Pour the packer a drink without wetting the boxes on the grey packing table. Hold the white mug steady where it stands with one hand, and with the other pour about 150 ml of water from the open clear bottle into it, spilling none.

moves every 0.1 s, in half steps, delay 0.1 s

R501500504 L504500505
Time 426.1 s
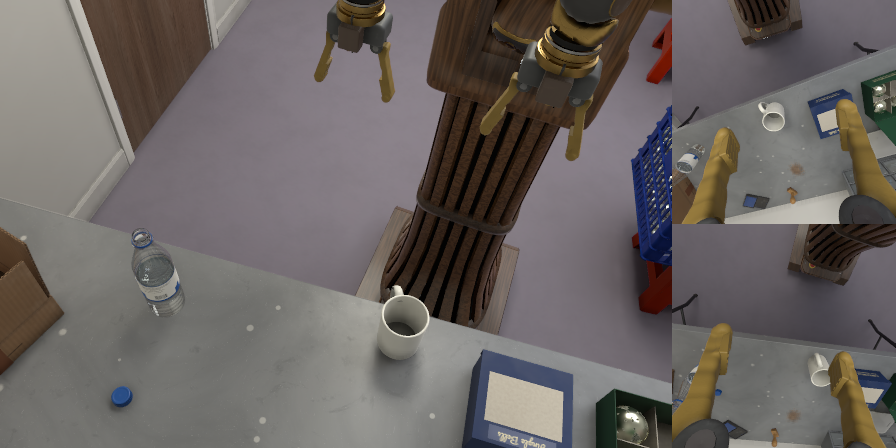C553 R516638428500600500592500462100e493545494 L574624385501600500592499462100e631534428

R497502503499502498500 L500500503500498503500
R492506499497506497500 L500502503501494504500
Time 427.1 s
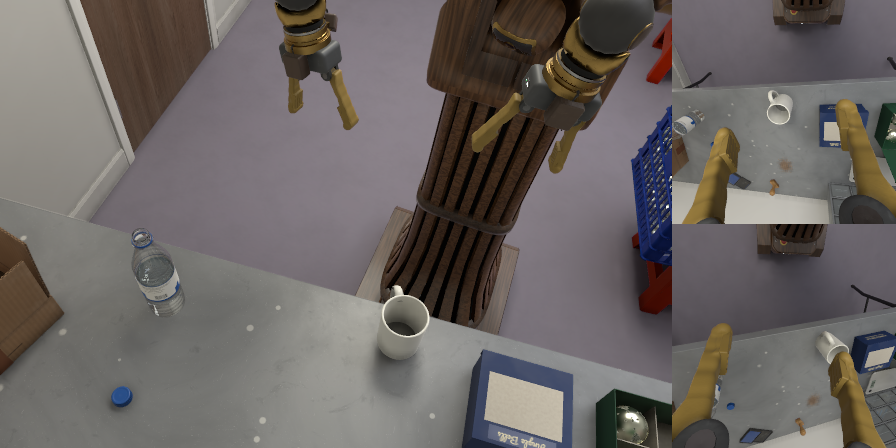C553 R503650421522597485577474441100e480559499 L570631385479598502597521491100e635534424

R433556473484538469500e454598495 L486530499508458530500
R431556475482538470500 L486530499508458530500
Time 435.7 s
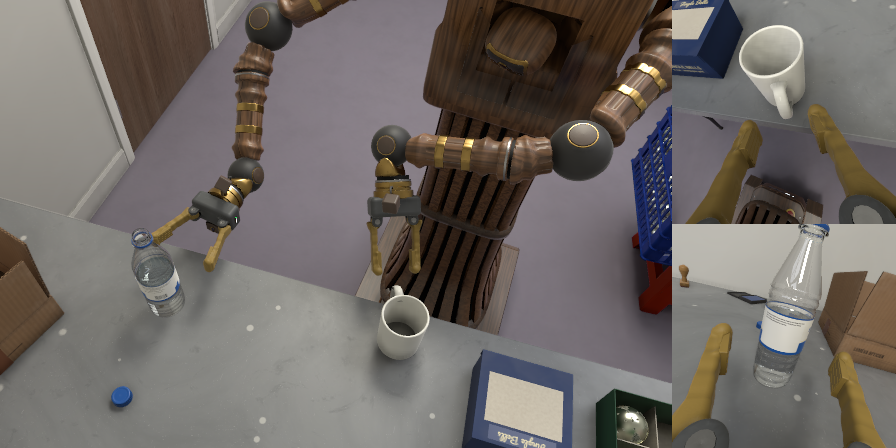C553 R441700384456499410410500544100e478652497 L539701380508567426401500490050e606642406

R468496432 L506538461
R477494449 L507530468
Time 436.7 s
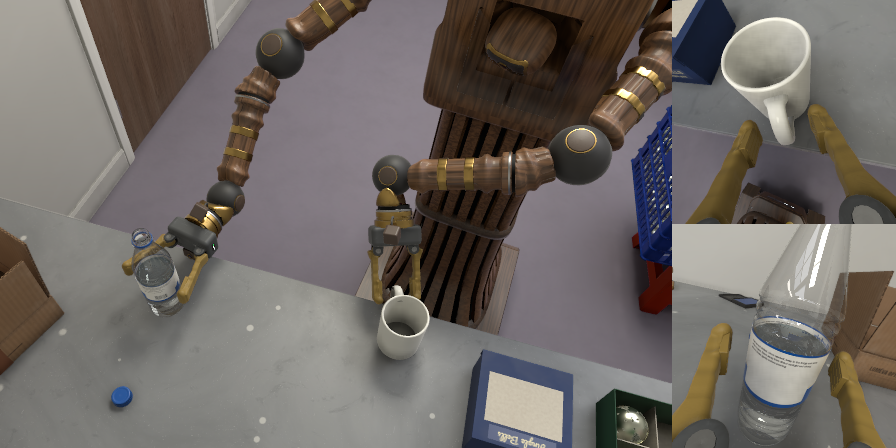C553 R434700370455499411411500545098e484655478 L539709371507567426401499490050e607645407

R509494508500500500460 L503498503499500498460
R507494508499500498471 L504496505500500500469
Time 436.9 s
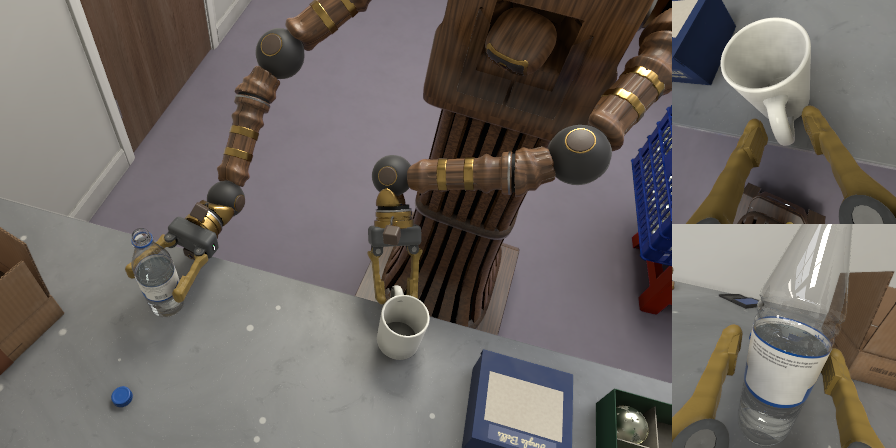C553 R434700370455499411411500545074e484655478 L539709371508567426401500490030e607645407

L504496505
hold
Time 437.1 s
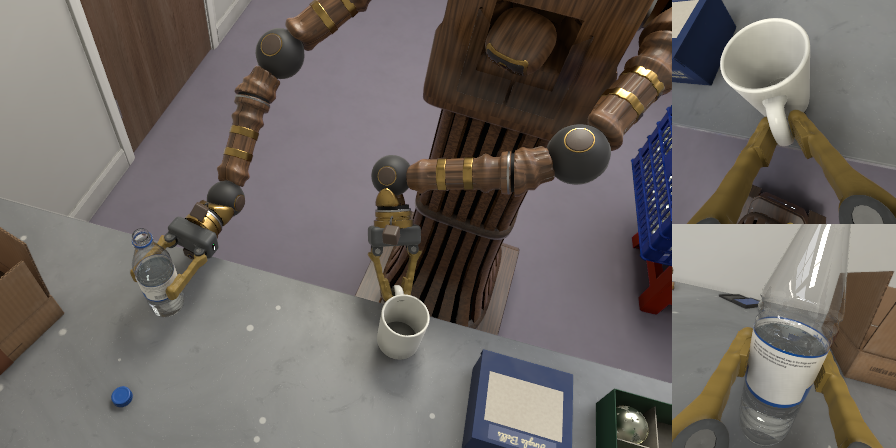C553 R434700370455499411411500545057e484655478 L539708371508567426401500490008e606645407

R508494506500500500500
hold
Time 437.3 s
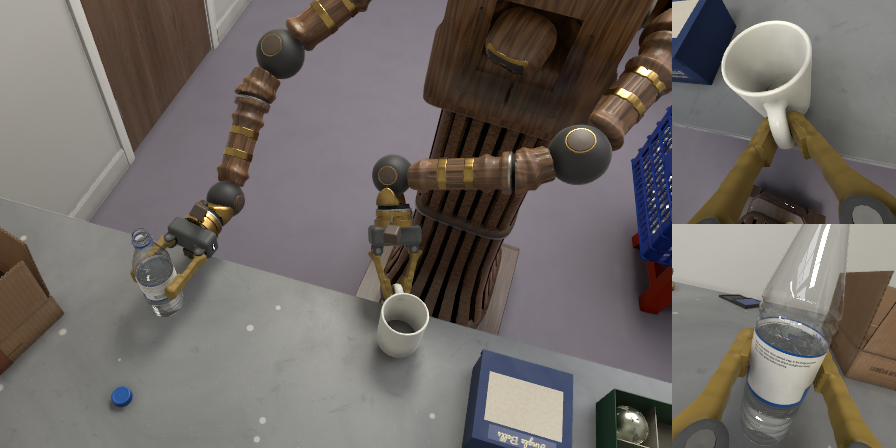C553 R434700370455499411411501545056e484655478 L539708371507567426401500490008e607645407

L503498503500500500497
hold
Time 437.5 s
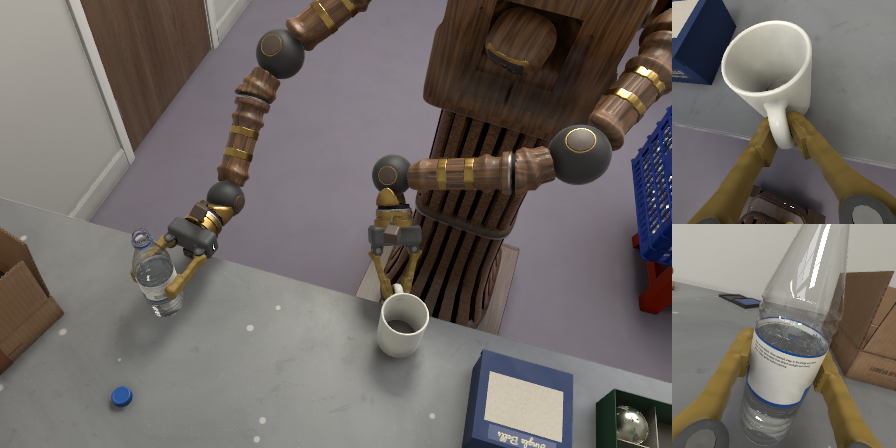C553 R434700370455499411411500545056e484655478 L539708371507567426401500490007e607645407

hold
R508490509
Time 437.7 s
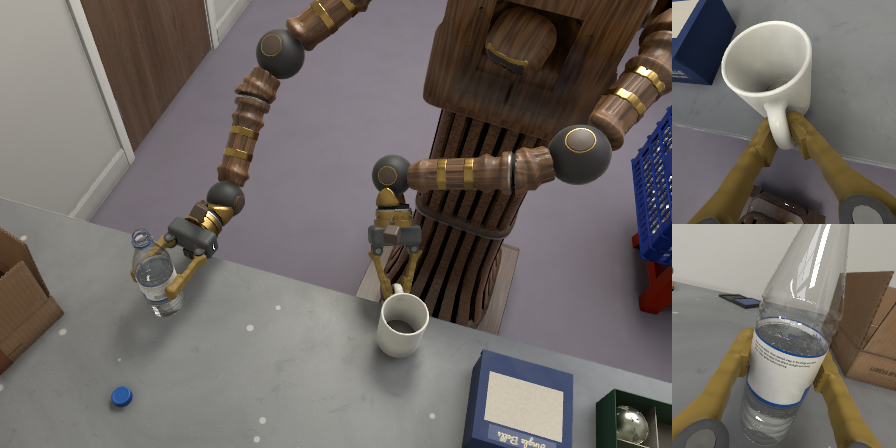C553 R434700370455499411411500545056e485655478 L539708371507567426401500490007e607645407

R509484508
R509476508
